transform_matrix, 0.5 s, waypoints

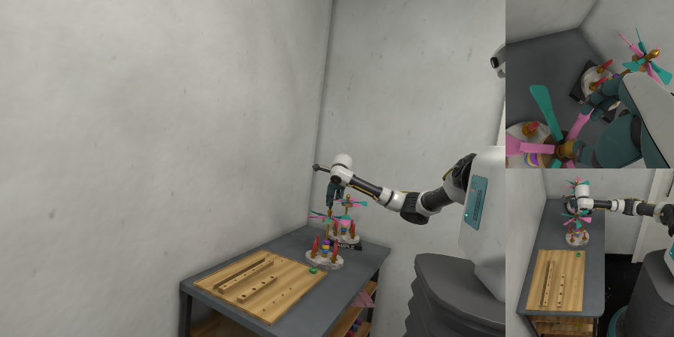R 402 -604 257, 1 0 -100, 15 -99 0, 32, tips 15 24 123, 24 71 125, 7 72 125, -10 41 66, -21 40 59. Base. Camera 319 748 545, 32 -94 -12, -94 -34 9
matrix: 0.989 0.149 0.012 0.402 0.149 -0.989 0.004 -0.604 0.013 -0.002 -1.000 0.257; gripper: 0.032; thumb: 0.015 0.024 0.123; index: 0.024 0.071 0.125; middle: 0.007 0.072 0.125; ring: -0.010 0.041 0.066; little: -0.021 0.040 0.059
base: 0.000 0.000 0.000

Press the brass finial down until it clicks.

matrix: 0.989 0.147 -0.001 0.401 0.147 -0.989 0.004 -0.606 -0.001 -0.004 -1.000 0.240; gripper: 0.036; thumb: 0.015 0.020 0.125; index: 0.024 0.072 0.125; ring: -0.010 0.040 0.066
